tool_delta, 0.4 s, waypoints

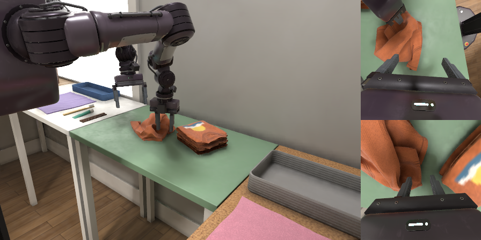R -54 435 985, 0 100 -1, 96 -1 -27, 45. L -198 355 1054, 12 97 -23, -89 0 -46, 110. Base. Camera 482, 1 38 93, 100 -2 0

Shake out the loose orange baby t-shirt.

R500500504500500500500 L500500500 B500500500
